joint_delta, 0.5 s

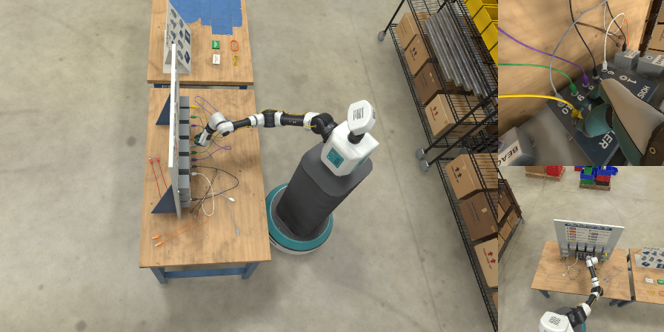R joints 23 52 78 48 -67 -91, 512 -631 156, 38 -68 -63, 47 72 -50, 4, tips 16 32 124, 16 57 125, 7 45 63, -10 43 56, -22 42 51. Torso joints 359. Base. Camera 1114 273 1968, -37 -29 -88, -77 62 12

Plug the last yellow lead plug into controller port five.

R538485455492497465496t504535483i508465480m500500501r499501500l501500501 B500500500
